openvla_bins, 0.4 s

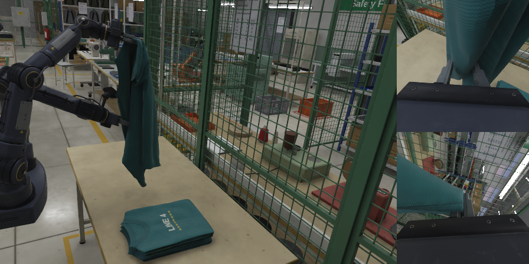R -262 -393 1303, 93 15 34, 16 -99 1, 3. L -353 -45 1424, 48 21 85, 81 27 -53, 41. Base. Camera 904, 8 -93 -35

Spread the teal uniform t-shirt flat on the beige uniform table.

128 128 128 128 128 128 4 128 128 129 128 128 129 79 128 128 128
